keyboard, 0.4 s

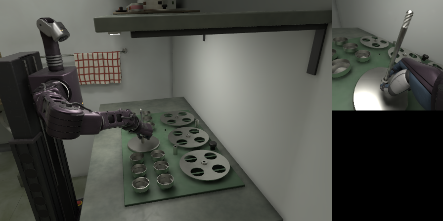R -117 520 915, -18 89 41, 92 0 40, 5, tips 13 26 104, 13 50 105, 6 38 53, -9 35 47, -18 35 43. Base. Camera 1424, -1 39 92, 100 3 0

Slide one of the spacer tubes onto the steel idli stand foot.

> d1 r3 s1 z3 thumb -1 -15 4 index -3 15 4 ring 0 -1 0
